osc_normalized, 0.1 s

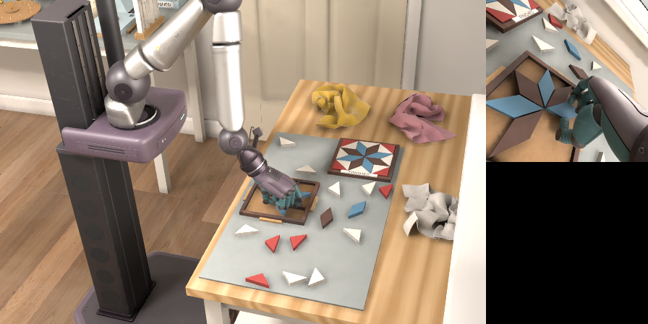R 477 -39 15, 0 2 -100, 100 0 0, 15, tips 17 26 107, 17 67 108, 6 44 66, -10 41 60, -21 41 54. Base. Camera 891 -1338 1123, -30 76 -57, 94 32 -7

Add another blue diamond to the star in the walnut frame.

[0.000, 0.000, 0.000, 0.000, 0.000, 0.000, 0.74, 0.003, -0.008, 0.007, -0.003, 0.014, 0.009, 0.000, 0.000, 0.000, 0.000, 0.000, 0.000, 0.000, 0.000, 0.000, 0.000, 0.000, 0.000]
